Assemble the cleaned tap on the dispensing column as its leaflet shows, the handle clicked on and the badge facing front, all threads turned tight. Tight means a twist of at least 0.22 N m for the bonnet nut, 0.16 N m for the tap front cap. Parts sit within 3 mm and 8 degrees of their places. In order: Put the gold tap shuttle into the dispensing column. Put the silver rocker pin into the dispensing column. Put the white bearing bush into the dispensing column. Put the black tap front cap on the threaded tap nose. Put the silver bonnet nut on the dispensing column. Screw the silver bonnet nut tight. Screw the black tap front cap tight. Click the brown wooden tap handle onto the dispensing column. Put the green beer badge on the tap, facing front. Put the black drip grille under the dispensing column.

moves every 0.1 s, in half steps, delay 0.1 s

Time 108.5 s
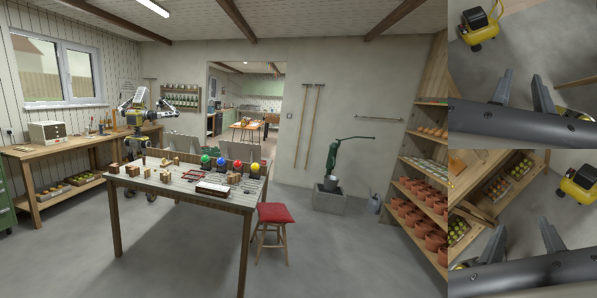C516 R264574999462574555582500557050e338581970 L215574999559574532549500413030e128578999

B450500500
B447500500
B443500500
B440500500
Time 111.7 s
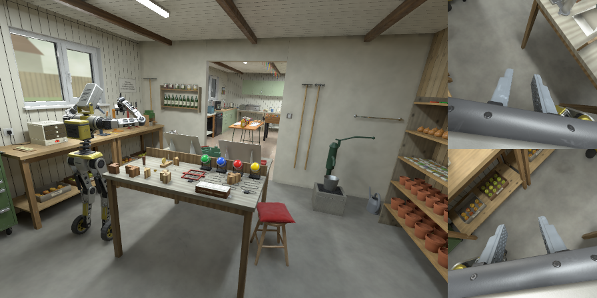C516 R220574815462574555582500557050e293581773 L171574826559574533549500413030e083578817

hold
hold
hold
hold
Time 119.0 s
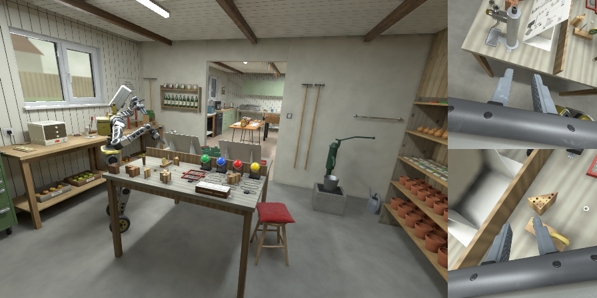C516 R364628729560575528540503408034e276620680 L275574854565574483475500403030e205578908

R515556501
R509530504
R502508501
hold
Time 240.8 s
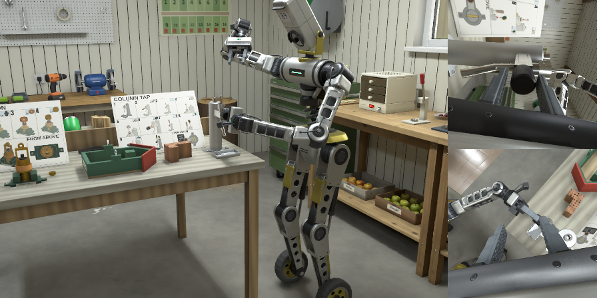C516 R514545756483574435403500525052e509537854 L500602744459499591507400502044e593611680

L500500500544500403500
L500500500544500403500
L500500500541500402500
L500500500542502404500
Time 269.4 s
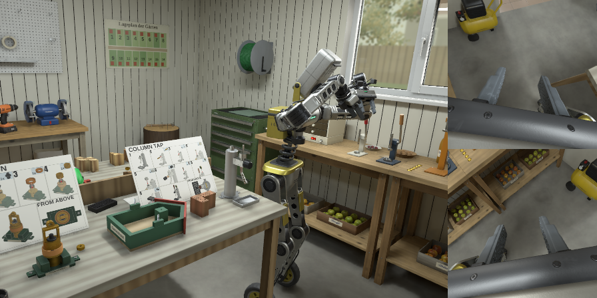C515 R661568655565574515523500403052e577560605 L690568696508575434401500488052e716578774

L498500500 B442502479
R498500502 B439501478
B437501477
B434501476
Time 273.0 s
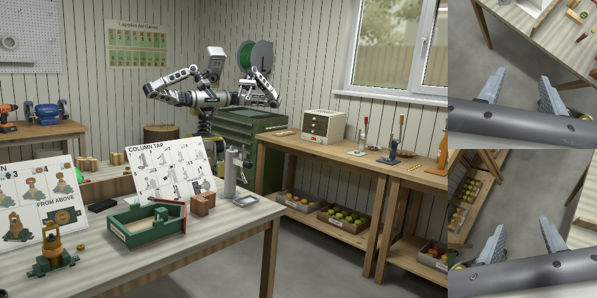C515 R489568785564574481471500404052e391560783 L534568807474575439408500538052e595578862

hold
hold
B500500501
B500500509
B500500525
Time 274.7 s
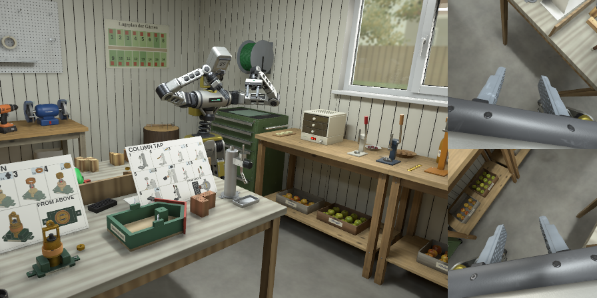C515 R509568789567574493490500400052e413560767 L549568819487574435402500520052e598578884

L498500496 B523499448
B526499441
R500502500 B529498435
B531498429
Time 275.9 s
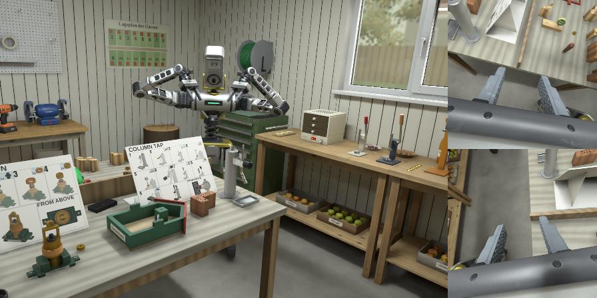C515 R462568748550574456434500425052e372560787 L512568748451575455432500574052e590578773

B529498433
B527498439
B524499446
R502500500 B520499453
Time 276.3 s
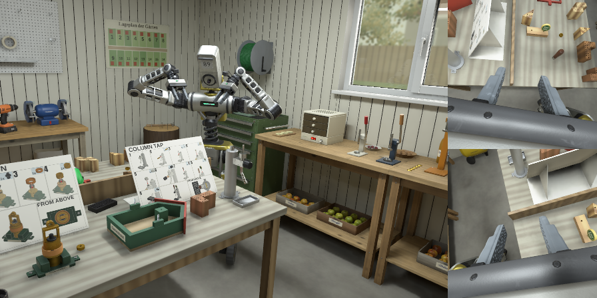C515 R442568742540574446420500440052e362560798 L491568732443575466449500586052e572578740

B516499462
B513500471
L502500502 B509500480
B505500489
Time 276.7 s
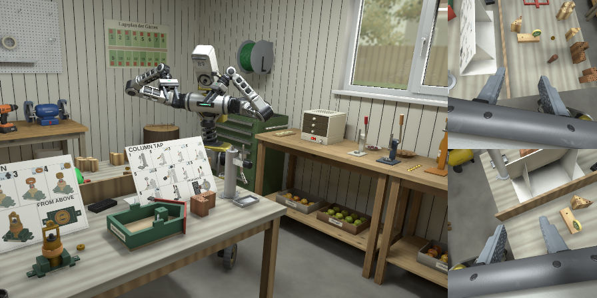C515 R429568740533574442413500450052e357560806 L477568724439575473460500591052e559578723

R502500500
hold
R502500500 L502500500
hold
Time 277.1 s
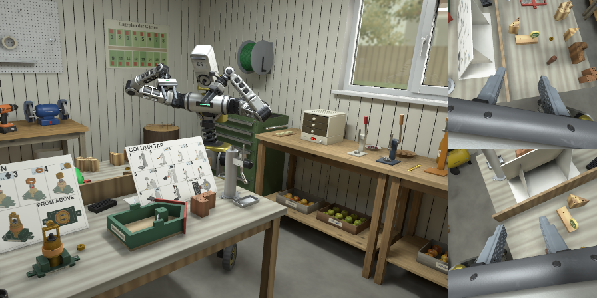C515 R428568740532574441412500452052e356560807 L475568723439575474461500592052e557578720

hold
hold
L481522491499504492505e490498497
L463544483501506484500e483494493
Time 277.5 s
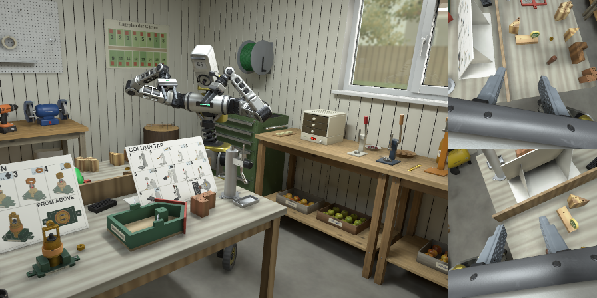C515 R428568740532574441412500452052e356560807 L475568723439575474462500592056e557578720

L446560478503508480500e463496488
L438570478502512478500
L435576482501514480500
L431576489501514484500
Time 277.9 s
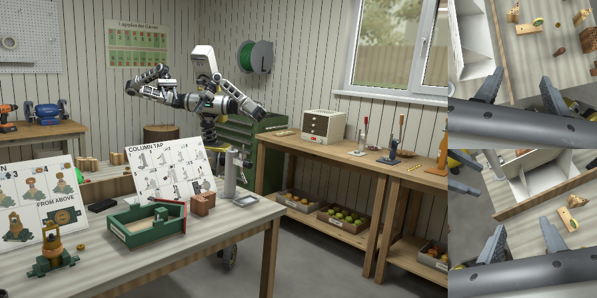C515 R428568740532574441412500452052e357560807 L463582719450584480469504595057e549578718

L430574501501516488500
L431574513501518492500
L429572523502518498500
L430570533502518504500
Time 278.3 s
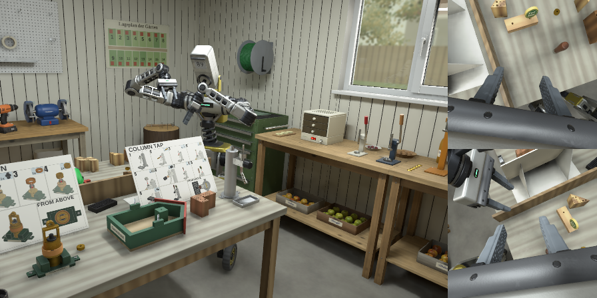C515 R428568740532574441412500452052e357560807 L448599719455588487482505598057e536583716

L431566543503520510500
L433564551503520514500
L436560557503520516500
L436558561503520516500
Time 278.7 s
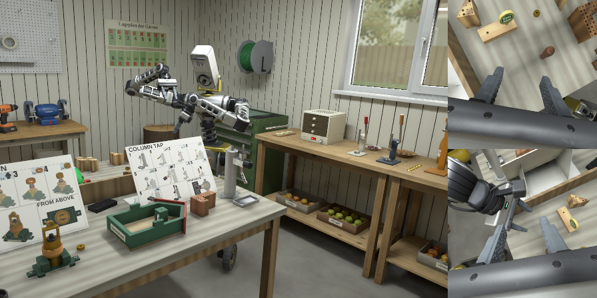C515 R428568740532574441412500452052e357560807 L433613729448585496496503600057e527593717

L438562558503520516500
L440568554505518516500
L447574544503514512500
L454578531501510510500
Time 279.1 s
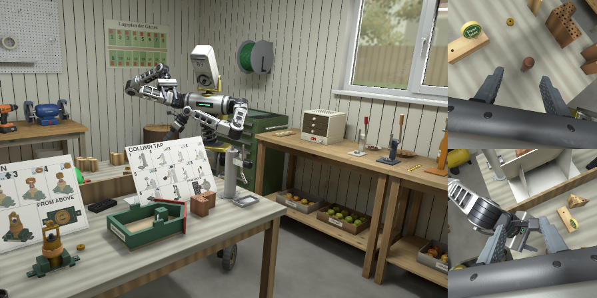C515 R428568740532574441412500452052e357560807 L419627741439579506510500599057e520604720

L467570518500506506500
L480556507
L490530503
L498510500
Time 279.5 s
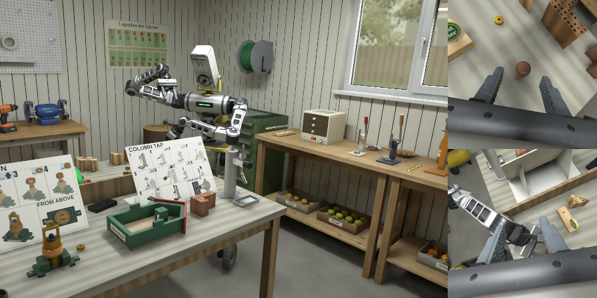C515 R428568740532574441412500452052e357560807 L413641745437577509514500599057e517613725

hold
hold
L492522503
L484546503
L478558505
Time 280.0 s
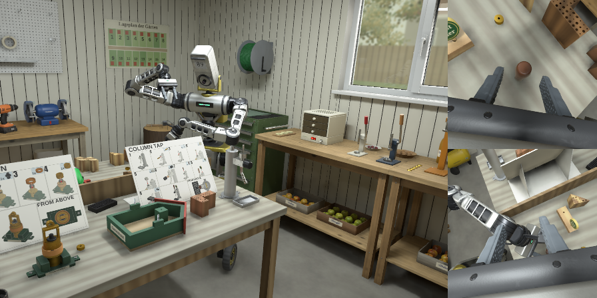C515 R428568740532574441412500452052e357560807 L412643745437577509514501599057e516614726

L478558505
L482548505
L486536503
L488528501
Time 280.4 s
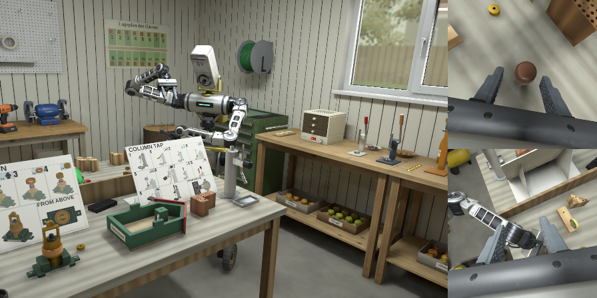C515 R428568740532574441412500452052e357560807 L407655746437577509514500599057e513619729

L490528503
L490528503
L490524501
L492514501
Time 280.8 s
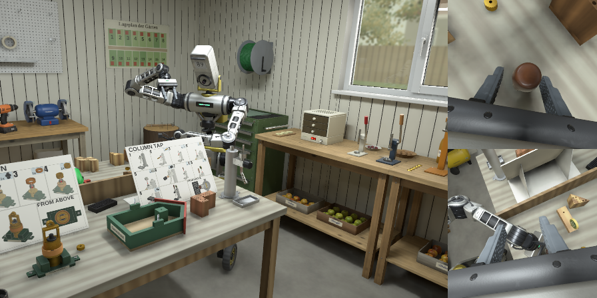C515 R428568740532574441412500452052e357560807 L405662747437577509514500599057e511622732

hold
hold
hold
L502500500502500500460
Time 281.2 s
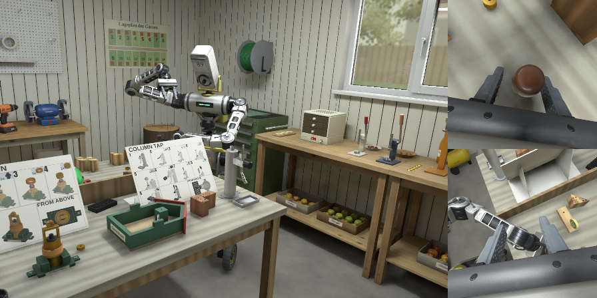C515 R428568740532574441412500452052e357560807 L404663747437577509514500599057e510622732

L502500500502500500460
L500500500500500500460
L500500500500500500490
L500486500500500500490
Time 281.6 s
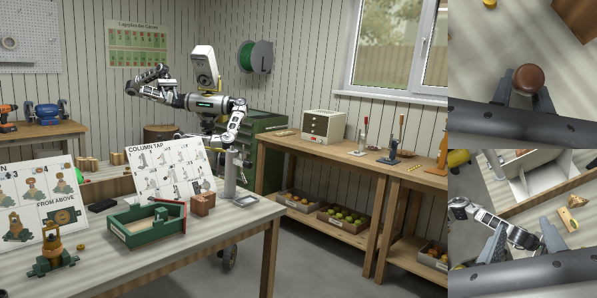C515 R428568740532574441412500452052e357560807 L404663747437577509514500599028e511622732

L500462500500500500490
L508442497
L521436491
L545440483
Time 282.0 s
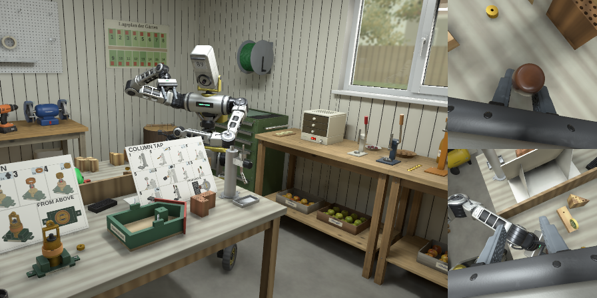C515 R428568740532574441412500452052e357560807 L406654746437577509514500599028e511620730

L571446477
L586450472
L590450468
L590450466500498500500
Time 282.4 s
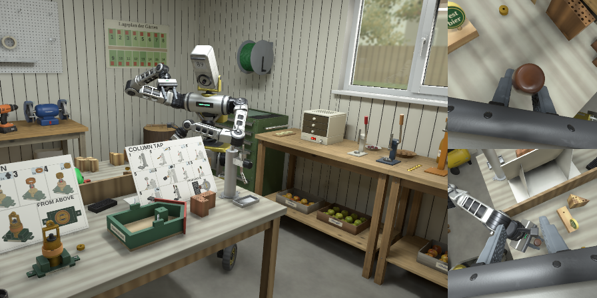C515 R428568740532574441412500452052e357560807 L421642741436577509514500599028e524615725

L590452462500494500500
L587454456500490500500
L585454450502486500500
L582454444502480500500
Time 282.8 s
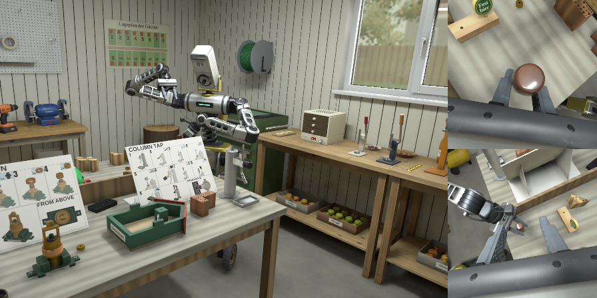C515 R428568740532574441412500452052e357560807 L441632732436576505508500600028e543609723

L580456436500474498500
L580460432500470498500
L577460429500466500500
L575462427500464500500
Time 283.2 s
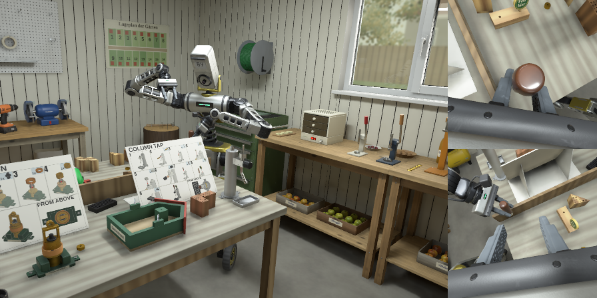C515 R428568740532574441412500452052e357560807 L458622718436577492488500599028e560602725

L575462425500464500500
L575460425500464500500e552464525
L577460427500464500500
L577462427500464500500
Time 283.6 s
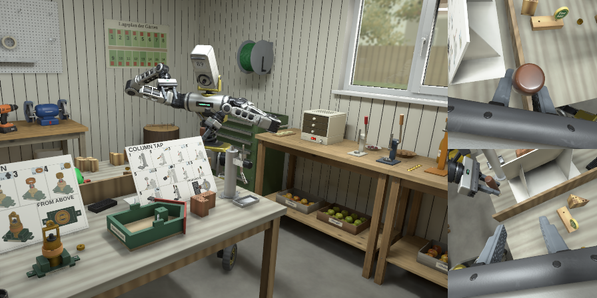C515 R428567740532574441412500452052e356560807 L475614702441577475461500592028e573595731

L577462427500462500500
L577462427500462498500
L577460429498464498500
L577460429498464500500
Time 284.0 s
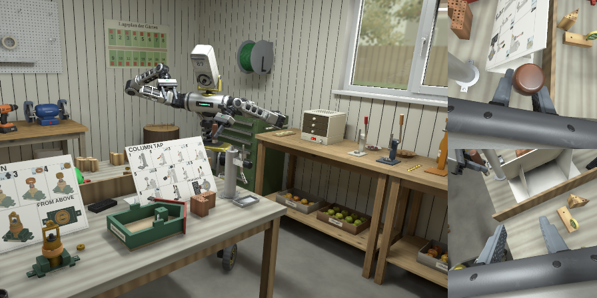C515 R428568740532574441412500452052e356560807 L492605686450577460437500578028e580590735

L579462428500464500500
L579462428500464500500
L579460428500464498500
L579460428500462498500
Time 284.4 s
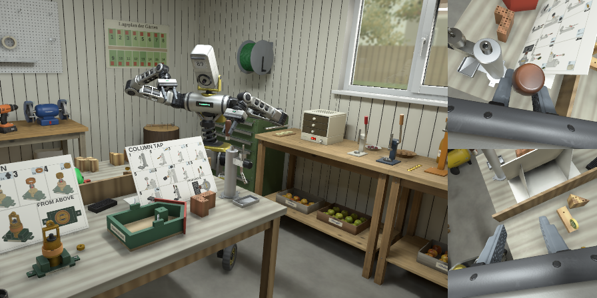C515 R428568740532574441412500452052e356560807 L510597670463577448419500558028e583586737

L579462430500462500500
L570466437498468500500
L555472450498474498500
L536482469500484498500
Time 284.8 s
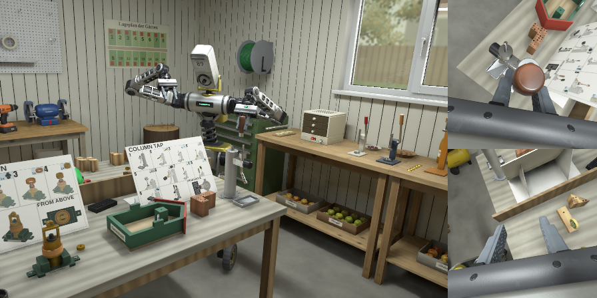C515 R428568740532574441412500452052e356559807 L526589656477577440406500535028e581584735

L515492487500492500500
hold
hold
hold
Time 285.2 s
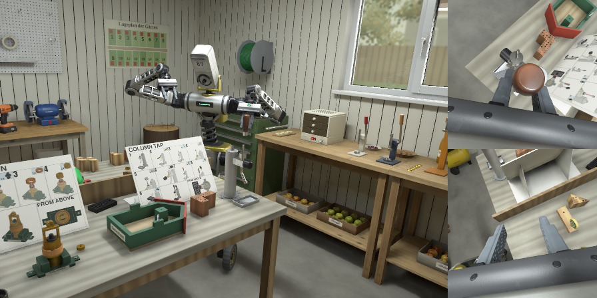C515 R428568740532574441412500452052e356559807 L529587653481577439405500530028e579583734

L496506474500502498500
L492508446
L487510431
L487510429
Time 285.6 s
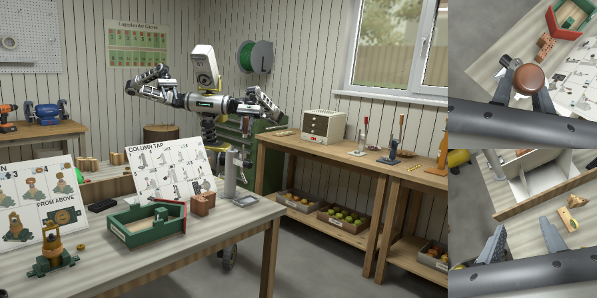C515 R428568740532574441412500452052e356559807 L528588646481577440405500531028e576583731

L492512438498502498500
L493514452
L496516470
L499518488
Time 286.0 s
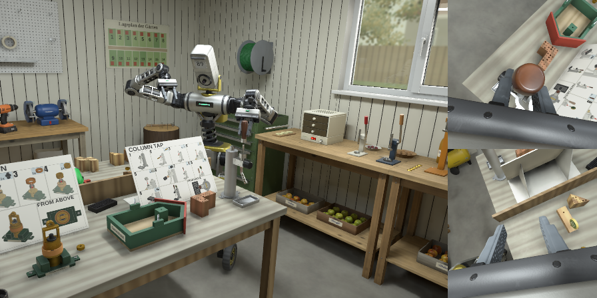C515 R428568740532574441412500452052e356559807 L526592634481577439405501532028e566582724

L500520498
L500522500
L500522500
L500522500
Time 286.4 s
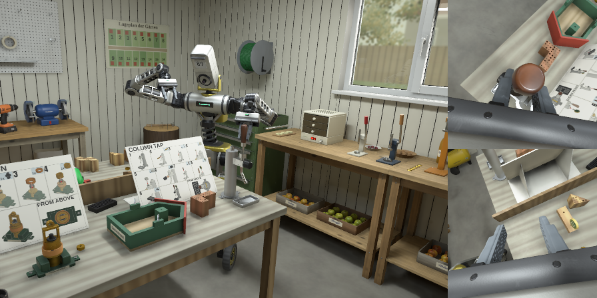C515 R428568740532574441412500452052e356559807 L526596633481577439405501532028e566584725

L500518498
L498516496
L498524494
L498530494
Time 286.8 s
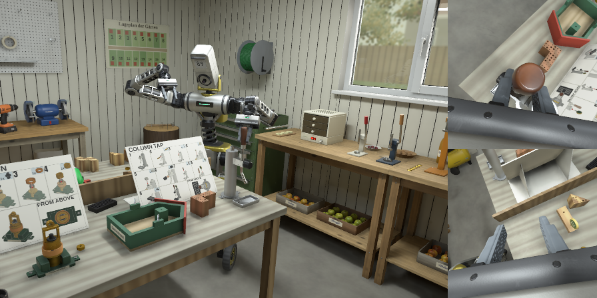C515 R428567740532574441412500452052e356559807 L526598632481576438405501532028e567585725

hold
hold
L500518498
L502510502
L502502502
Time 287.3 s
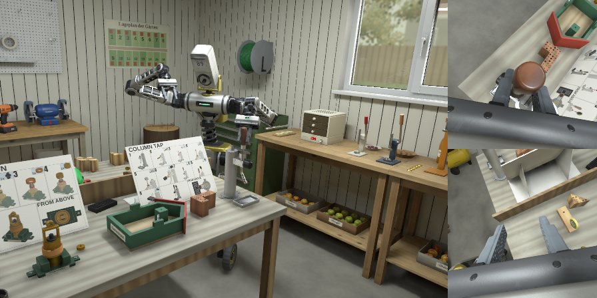C515 R428568740532574441412500452052e356560807 L526599632480576438405501532028e567586725

L500496502
L500494502
hold
hold
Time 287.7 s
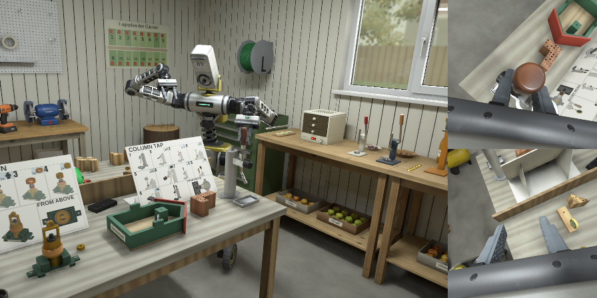C515 R428568740532574441412500452052e356560807 L526599633481577439405501532028e567585725

L500494500498500500524
hold
hold
hold
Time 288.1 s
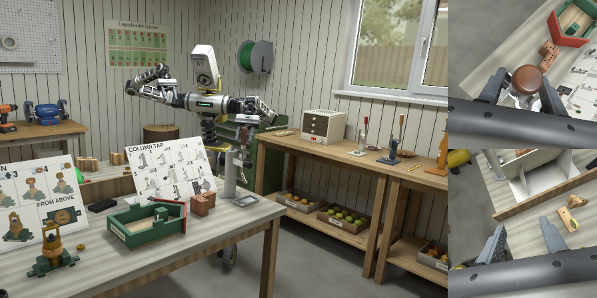C515 R428567740532574441412500452052e356559807 L526598633480576439405501532052e567585725

L505492514
L510474535
L512460557
L507456570500504500500
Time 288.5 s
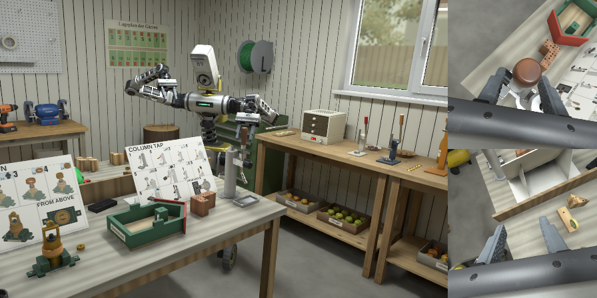C515 R428568740532574441412500452052e356559807 L527595636481577439405501532052e570584727

L489460579502512500500
L464466587502520500500e532490524
L444470590500526502500e523492518
L436474591500530502500e517490513
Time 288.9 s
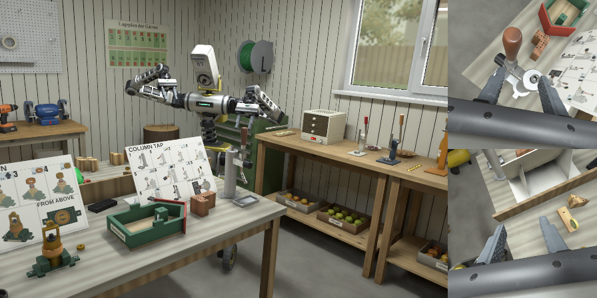C515 R428568740532574441412500452052e356559807 L524586653476576440408501539052e578582732

L434476591500530502500e511492509
L432478593500530500500
L432476593502530502500
L432476593502530502500
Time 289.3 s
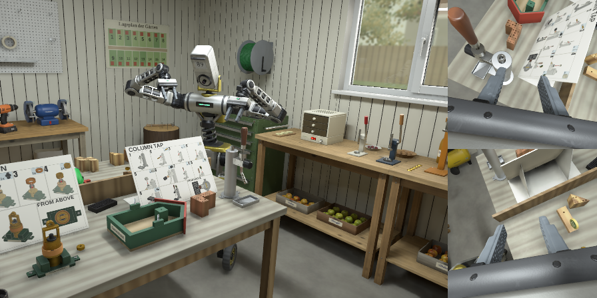C515 R428567740532574441412500452052e357560807 L510581673463576446418501558052e580581734

L434476593500530502500
L434476593500530502500
L434474593500530502500
L434476593500530502500
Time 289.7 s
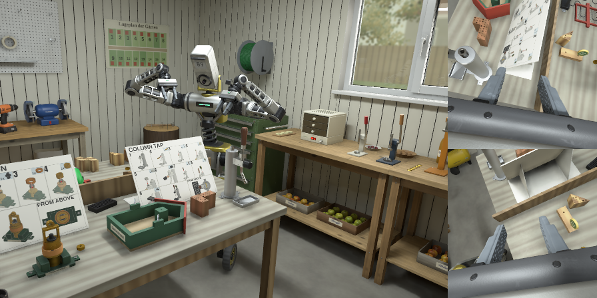C515 R428568740532574441412500452052e357560807 L496575693451575455433501574052e578579732

L436476593500530500500
L436476593500530500500
L442478584500528502500
L454482565502522502500
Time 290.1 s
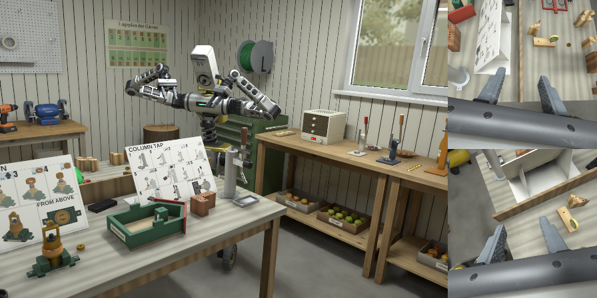C515 R428568740532574441412500452052e357560807 L482570714442575467451501587052e569575726

L471488542502514502500
hold
L498500504
L500500500500500500500
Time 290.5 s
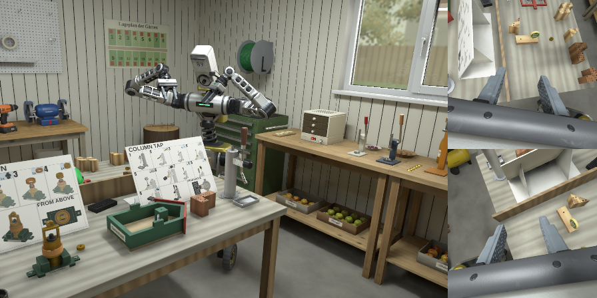C515 R428568740532574441412500452052e357560807 L475567723438574474461500592052e563573723

hold
R486508495502496500484
R461518487508490499500
R434530478512484497500
